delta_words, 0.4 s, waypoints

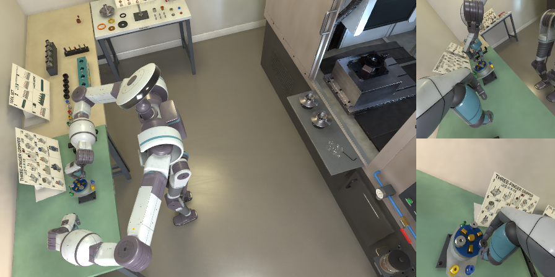R -865 1650 790, 0 100 -1, -100 1 7, 11, tips 20 35 153, 24 77 155, 9 55 87. L -780 1611 467, 0 100 -1, 34 0 -94, 19, tips 22 -31 153, 23 -85 155, 9 -55 93. Base. Camera 1805, -4 84 53, 100 5 0

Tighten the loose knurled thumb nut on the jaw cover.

R near 1 tipaway 0 close 5t483506500i516496500m500500500 L right 0t500500500i500500500m500500500 B500500500
